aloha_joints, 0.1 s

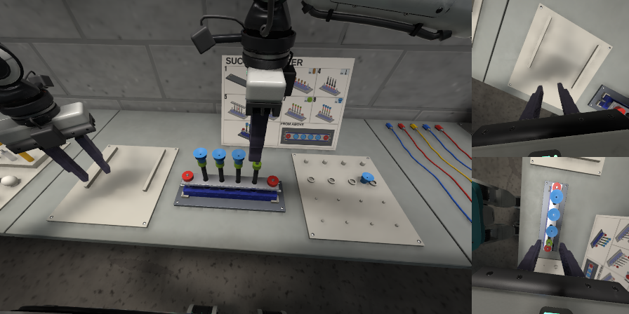R joints 112 16 -90 92 -69 95 -12, 417 -20 191, 1 0 -100, 100 -1 1, 48. L joints 103 76 -94 112 96 -97 -109, 396 377 98, 0 0 -100, 57 -82 0, 38. Torso joints 334. Base. Head 3 47. Camera 149 5 444, 68 4 -74, 6 -100 0
[1.790, 1.321, -1.635, 1.947, 1.676, -1.689, -1.901, 0.30, 1.956, 0.279, -1.568, 1.610, -1.200, 1.659, -0.210, 0.37, 0.334, 0.000, 0.000, 0.000, 0.059, 0.826]

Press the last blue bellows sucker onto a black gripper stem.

[1.790, 1.320, -1.635, 1.947, 1.676, -1.689, -1.900, 0.30, 1.960, 0.426, -1.559, 1.693, -1.198, 1.695, -0.266, 0.37, 0.334, 0.000, 0.000, 0.000, 0.059, 0.826]
